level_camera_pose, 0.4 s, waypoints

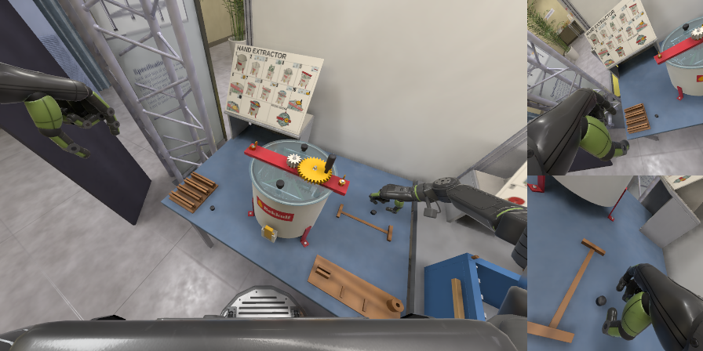R 486 647 369, 0 100 -1, -78 1 62, 19, tips 17 23 106, 17 71 108, 6 44 75, -10 40 66, -22 40 59. L -302 205 257, 0 100 -1, -27 -1 -96, 33, tips 15 -14 124, 15 -80 125, 6 -44 74, -10 -40 66, -21 -39 59. Base. Camera 1398, 0 77 64, 100 0 0
R622662342500600499422501562019t500500500i500500500m500500500r500500500l500500500 L424551314500600499473499404033t500500500i500500500m500500500r500500500l500500500 B500500500

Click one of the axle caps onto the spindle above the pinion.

R622668342501600499422502562019t499499500m500499500r500500499 L424551314500600501473500404032r500500499 B500499500
